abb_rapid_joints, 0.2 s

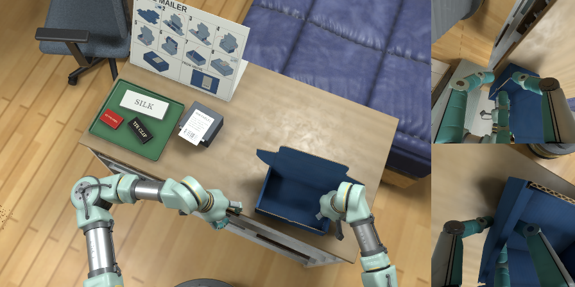R joints 77 24 -74 69 -142 115 99, 610 -164 782, 1 3 -100, 8 100 3, 12, tips 0 -26 144, 9 -3 146, -5 -1 146. L joints 76 46 -64 123 116 -97 -13, 452 115 890, 17 -42 -89, 48 82 -30, 35, tips 0 26 147, 22 -13 146, -22 -13 146. Torso joints 247. Base. Camera 260 64 2052, 30 15 -94, 43 -90 0
T_ROB_R: MoveAbsJ [76.9,23.9,-73.6,68.8,-142.4,115.0,98.8], vmax, fine, tool0;
T_ROB_R: g_MoveTo 11.6;
T_ROB_R: Set_thumb [0.0,-26.3,144.4];
T_ROB_R: Set_index [9.2,-2.9,145.6];
T_ROB_R: Set_middle [-5.2,-1.2,145.8];
T_ROB_L: MoveAbsJ [75.7,46.1,-64.4,122.9,116.4,-97.5,-13.3], vmax, fine, tool0;
T_ROB_L: g_MoveTo 35.4;
T_ROB_L: Set_thumb [0.0,26.0,146.6];
T_ROB_L: Set_index [22.2,-12.8,146.3];
T_ROB_L: Set_middle [-22.2,-12.7,146.3];
Set_torso [246.6];
Set_base [0.0,0.0,0.0];

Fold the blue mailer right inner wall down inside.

T_ROB_R: MoveAbsJ [82.1,24.8,-74.6,70.4,-140.8,119.7,97.6], vmax, fine, tool0;
T_ROB_R: g_MoveTo 28.2;
T_ROB_R: Set_thumb [0.0,-35.3,145.4];
T_ROB_R: Set_index [20.2,7.1,145.6];
T_ROB_R: Set_middle [-17.2,7.8,145.8];
T_ROB_L: MoveAbsJ [73.5,56.1,-58.8,127.5,119.9,-96.0,-27.3], vmax, fine, tool0;
T_ROB_L: g_MoveTo 43.5;
T_ROB_L: Set_thumb [0.0,29.3,146.6];
T_ROB_L: Set_index [25.8,-15.0,146.2];
T_ROB_L: Set_middle [-25.8,-14.9,146.3];
Set_base [0.2,-0.1,0.0];
